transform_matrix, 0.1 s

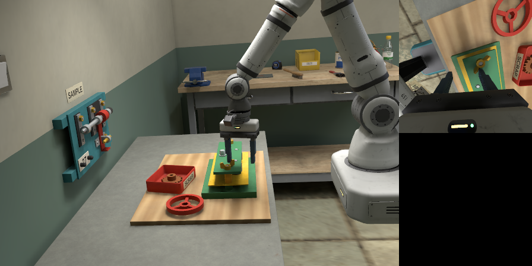R 455 22 132, 0 0 -100, 98 -20 0, 63. Base. Camera 389 1242 589, 15 -95 -29, -99 -13 -8
matrix: 0.195 0.981 0.001 0.455 0.981 -0.195 0.005 0.022 0.005 0.000 -1.000 0.132; gripper: 0.063
base: 0.000 0.000 0.000

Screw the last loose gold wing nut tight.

matrix: 0.083 0.997 -0.005 0.442 0.997 -0.083 -0.002 0.048 -0.002 -0.005 -1.000 0.130; gripper: 0.062
